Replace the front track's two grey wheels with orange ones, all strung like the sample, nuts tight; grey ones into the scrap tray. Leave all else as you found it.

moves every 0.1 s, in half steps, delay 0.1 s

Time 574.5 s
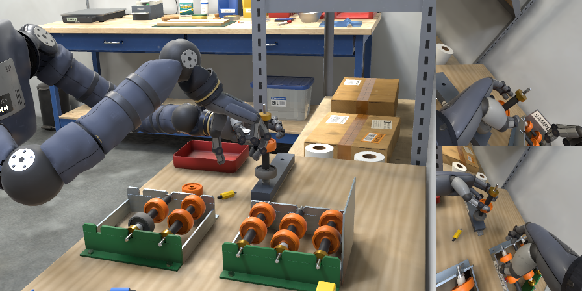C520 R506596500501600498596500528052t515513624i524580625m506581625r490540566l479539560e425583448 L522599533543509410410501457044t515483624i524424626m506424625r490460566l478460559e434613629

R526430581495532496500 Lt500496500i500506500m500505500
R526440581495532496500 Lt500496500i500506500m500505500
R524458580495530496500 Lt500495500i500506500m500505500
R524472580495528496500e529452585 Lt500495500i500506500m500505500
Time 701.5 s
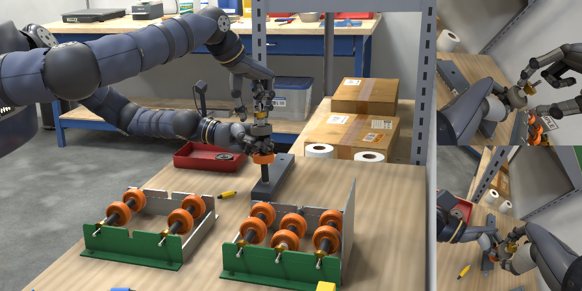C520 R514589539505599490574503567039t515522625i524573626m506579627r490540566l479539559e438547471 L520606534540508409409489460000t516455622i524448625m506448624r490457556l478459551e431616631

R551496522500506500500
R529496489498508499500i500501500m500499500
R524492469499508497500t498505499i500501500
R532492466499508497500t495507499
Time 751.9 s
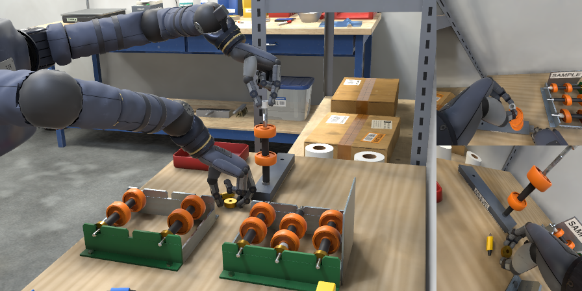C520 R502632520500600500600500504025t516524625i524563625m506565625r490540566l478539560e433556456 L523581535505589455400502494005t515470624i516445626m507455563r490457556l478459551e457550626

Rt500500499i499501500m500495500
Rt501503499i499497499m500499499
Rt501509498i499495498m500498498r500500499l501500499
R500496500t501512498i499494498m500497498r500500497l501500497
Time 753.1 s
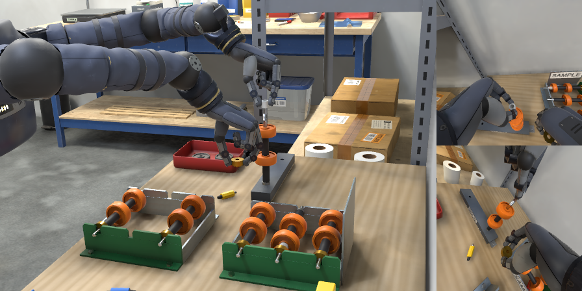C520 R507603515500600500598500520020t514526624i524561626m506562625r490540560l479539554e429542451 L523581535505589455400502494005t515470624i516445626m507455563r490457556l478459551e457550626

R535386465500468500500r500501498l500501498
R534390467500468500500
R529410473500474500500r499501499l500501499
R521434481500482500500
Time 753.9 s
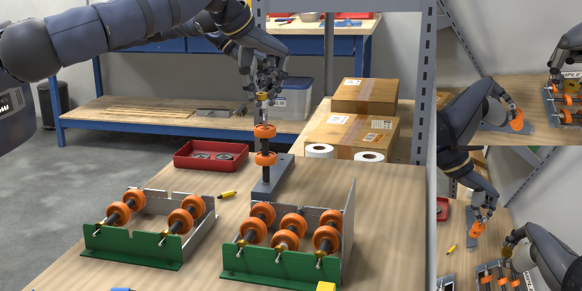C520 R518569504499600500586501551020t514526624i525561626m506561625r490543556l478541551e429537454 L523581535505589455400502494005t515470624i516445626m507455563r490457556l478459551e457550626

R500500500 L498514499
L498530499501500498500e498506504
Re498498499 L497540501
L497538501
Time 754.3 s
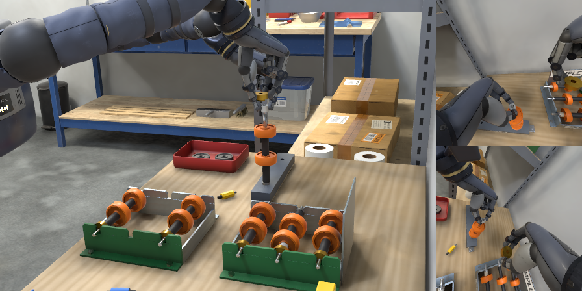C520 R518569504500600500586500551020t514526624i525561626m506561625r490543556l478541551e429537455 L522584535505589455400503495005t515470624i516445626m507455563r490457556l478459551e457551627

L498532499
L500524500
L500510500
Lt502487496i502511496
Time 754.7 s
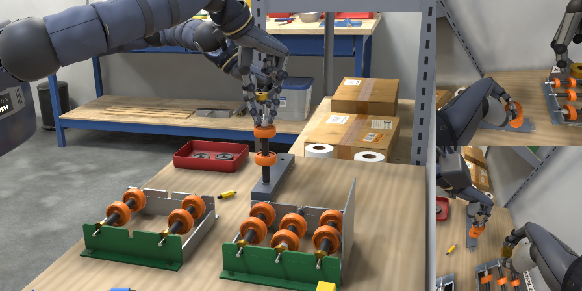C520 R518569504500600500586500551020t514526624i525561626m506561625r490543556l478541551e429536454 L522591535505589455400503494005t515470624i516445626m507455563r490457556l478459551e457553627

hold
hold
hold
Lt501491498i501509497
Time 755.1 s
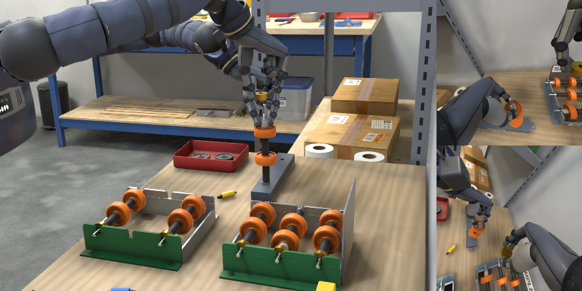C520 R518569504500600500586500551020t514526624i525561626m506561625r490543556l478541551e429536454 L522592535505589455400503494005t515469624i516445626m507455563r490457556l478459551e457554627

L500502500t500497499i500503499
Lt500501500i500499500
L498500504t500502500i500498500
L499496523t500503500i500497500
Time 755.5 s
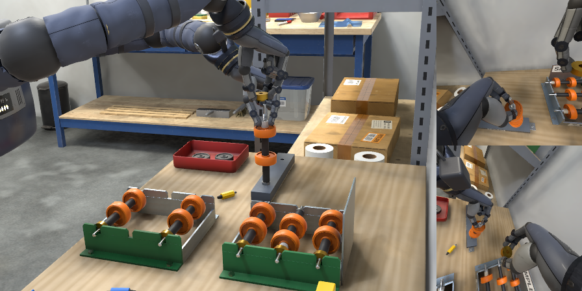C520 R518569504500600500586500551020t514526624i525561626m506561625r490543556l478541551e429536454 L522592535505589455400503494007t515470624i516444626m507455563r490457556l478459551e457554627

L498492545496500498500t500504500i500496500
L488500558484494497500t500507500i499489500m500502503r500502504l500501504
L476514559470488493500t500503500m500501503r500501504l500501503
Rt503513497 L471524551462486492500t500499500m500501507r500502507l501502505
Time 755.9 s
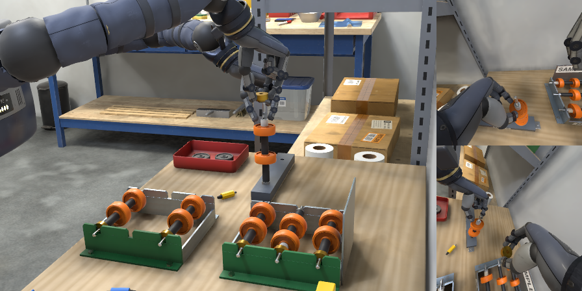C520 R518569504500600500586500551020t514526624i525561626m506561625r490543556l478541551e429536454 L520592544509585448401504491016t515477624i516435626m507456565r490458558l478459553e451558641

L470530539458484492500t500498500m500500505l500500503
L469532530458484492500r500501505l500500503
L470532528460484491500m500500502r500500502
L476526525466488492500m499500502r500500502l501500502
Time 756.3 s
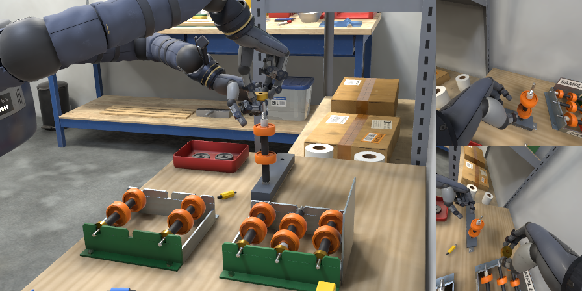C520 R518569504500600500586500551020t515526625i525561626m506561625r490543556l478541551e429536454 L515597552520567428402506479017t515475624i515431626m507456570r490460564l478460557e443568652

L481518518476492496500m499500502
L490508509487496499500m500500502
L497502501496498498500m500500502l500501501
Lm500500502
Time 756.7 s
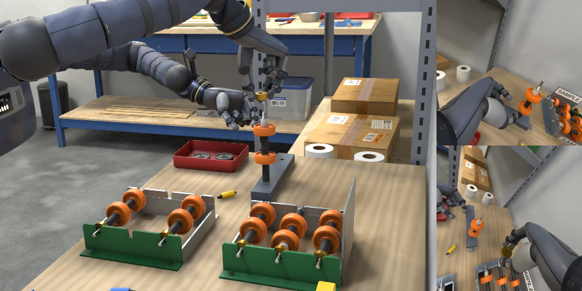C520 R518569504500600500586500551020t515526625i525561626m506561625r490543556l478541551e429536454 L511600555527552419404505471017t515475624i515431626m506457572r490460566l479460558e436577658

hold
hold
Lt500504501i500495501m500500505
Lt500515502i500483501m499496521
L500500500t500527501i503473500m498474542
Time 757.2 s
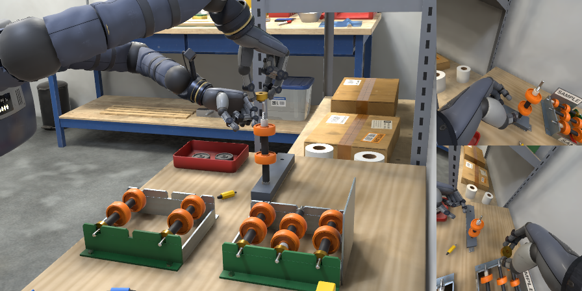C520 R518569504500600500586500551020t515526625i525561626m506561625r490543556l478541551e429536454 L511600555528551419405506471018t515476625i515429626m506457575r490460566l478461559e436577658

Lt500530498i507473498m499451544
Lt500522497i505483498m501445526
Li505491498m502466506
Lm501483499
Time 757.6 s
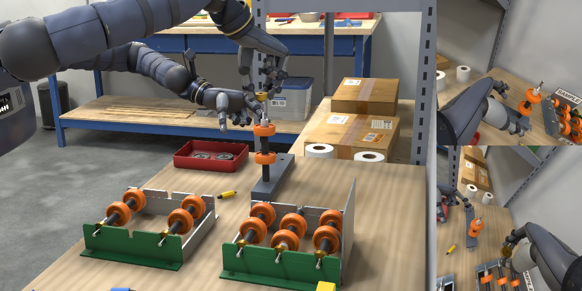C520 R518569504500600500586500551020t515526625i525561626m506561625r490543556l478541551e429536454 L511600555528552419405506471089t515508624i521398625m505411626r490460566l478461559e436577658

hold
hold
Rt501514497
hold
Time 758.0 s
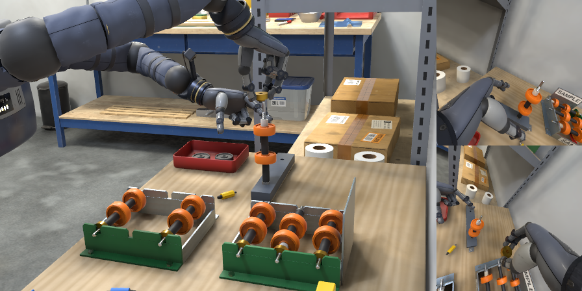C520 R518569504500600500586500551020t515526625i525561626m506561625r490543556l478541551e429536454 L511600555528552419405506471096t515512623i523394624m506394625r490460566l478461559e436577658

hold
L500500500
hold
L504506491492496499500t500486501i500508501m500509500
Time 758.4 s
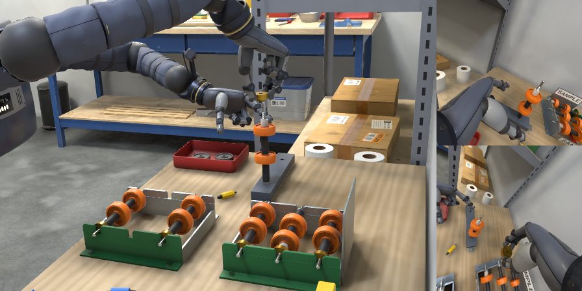C520 R518569504500600500586500551020t515526625i525561626m506561625r490543556l478541551e429536454 L511600555528552419405506471096t515512623i523394624m506394625r490460566l478461559e436577658

L512514473476490496500t500483501i500512501m500513500e506546476
L518520458464486493500t500485501i500511500m500512500
L520522450460486491500t500486500i500506498m500512500e496604444
L519522452465488491500t500486500i500508499m500512500e487612435
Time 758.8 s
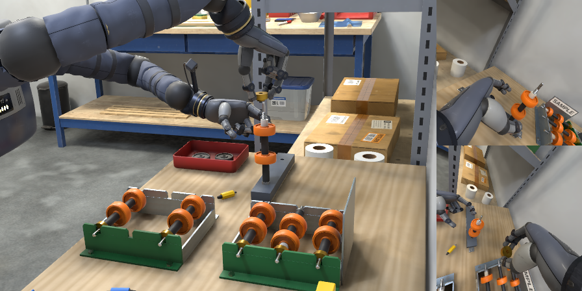C520 R518569504500600500586500551020t515526625i525561626m506561625r490543556l478541551e429536454 L515603548536534413407503463072t515495624i523408626m506408625r490460566l478461559e437586653

L517518457476490494500t500488500i500512500m500512500e486594437
L517512462486492496500t500490500i501513500m500512500e491566441
L516508463t500492500i500512500m500512500e496546448
L514506467t500499500i500511500m500505500e501530457
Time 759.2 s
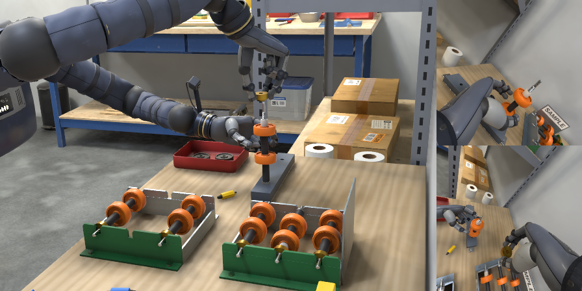C520 R518569504500600500586500551020t515526625i525561626m506561625r490543556l478541551e429536454 L519606539542518411410500457042t515480624i524422625m506424625r490460566l478461559e435606639

L515506470t500498500i500505500m500505500
L510504478t500502500i500499500m501500500
L502500490t500496499i500501499m500503499r500500499
Lt501491498i500504499m500504499r500500497l501500497
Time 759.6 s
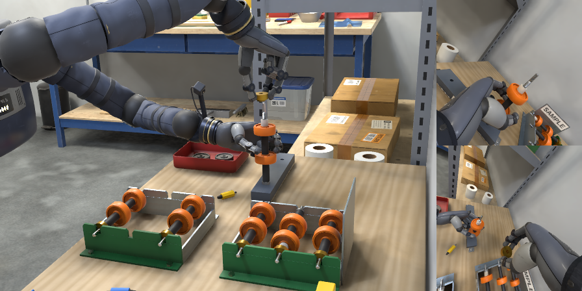C520 R518569504500600500586500551020t515526625i525561626m506561625r490543556l478541551e429536454 L522607533543518411410500457035t515478624i524428625m506429625r490460566l478461559e436610631

Lt501489498i500506499m500506499
L500500500t500502501i500501501m500500501r500500501l500500501
Lt499503501i500498501m500499501
Lt499506502i500498501m500497501l500500502
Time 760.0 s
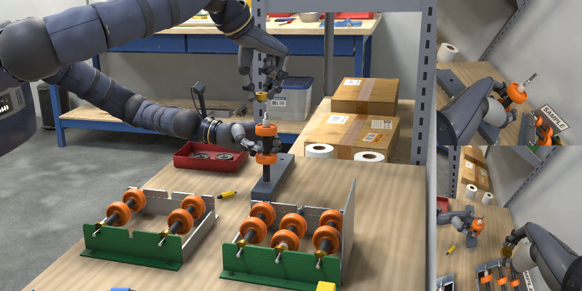C520 R518569504500600500586500551020t515526625i525561626m506561625r490543556l478541551e429536454 L522607533543518411410500457025t516472624i524432625m506433625r490460565l479461558e436610631

L501500503496500500500t500497500i500505500m500505500
L501500507492500503500t500496500i500505500m500505500
L501500507492500503500t500495500i500506500m500505500e491510500
Lt500496500i500505500m500505500
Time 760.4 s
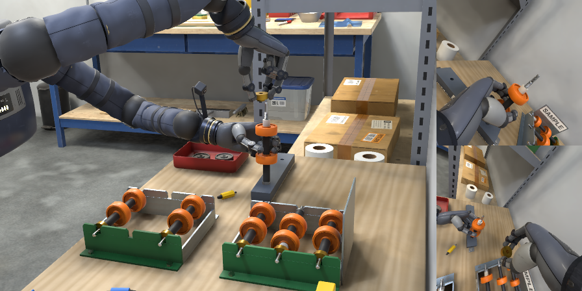C520 R518569504500600500586500551020t515526625i525561626m506561625r490543556l478541551e429536454 L522607534542515411410497457021t515471624i524435625m506436625r490460566l479461559e436611631

Lt500496500i500505500m500505500
Lt500496500i500506500m500505500
Lt500496500i500506500m500505500
Lt500496500i500506500m500505500
